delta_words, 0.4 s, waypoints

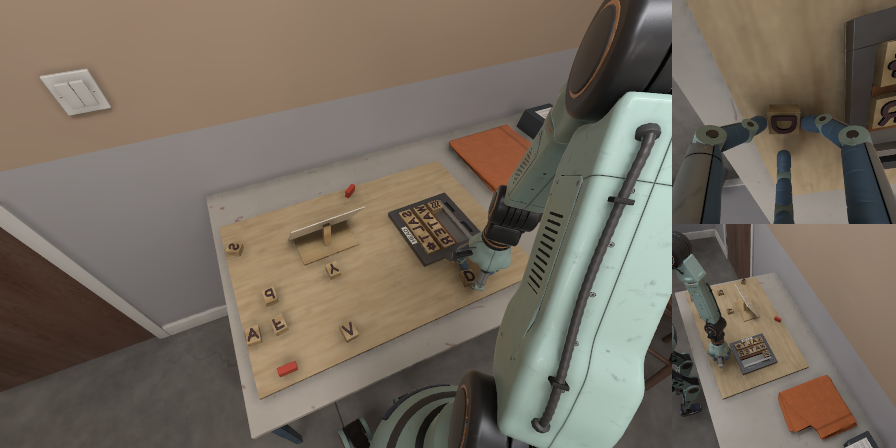R 346 670 368, 8 100 1, 34 -4 94, 46, tips 0 -31 147, 27 15 147, -27 16 147. Base. Camera 711, 0 79 62, 100 0 0

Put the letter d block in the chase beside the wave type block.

R down 1 tipaway 0 close 22t500505499i493496498m505497499 B500500500
